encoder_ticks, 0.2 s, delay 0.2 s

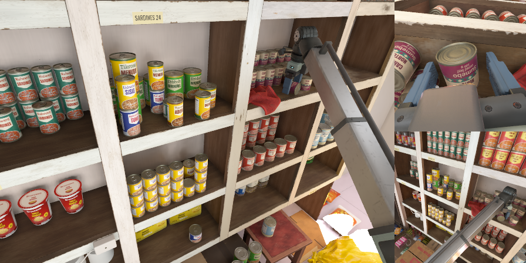R joints 68 118 261 280 -2 -111 141, 400 -876 1276, 1 -13 -99, 50 86 -10, 79. Camera 545 188 1635, 21 -83 -52, -96 -26 3
2819,3393,261,280,2023,784,3655,79

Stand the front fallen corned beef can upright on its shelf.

2819,3393,260,279,2026,786,3656,40
